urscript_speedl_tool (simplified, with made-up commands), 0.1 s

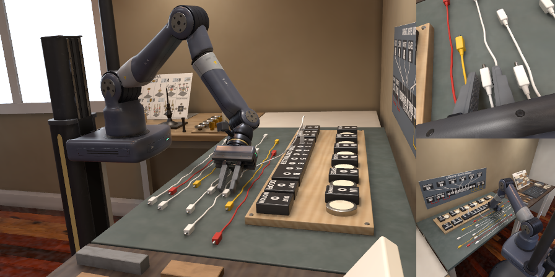R 22 347 941, -30 59 -75, -93 0 37, 21. Base. Camera 1187, -2 22 97, 100 7 0

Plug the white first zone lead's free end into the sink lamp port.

speedl(in_tool([0.000, 0.000, 0.000, 0.00, 0.00, 0.00]), a=5)
rq_move(255)
set_base([0.000, 0.000, 0.00])
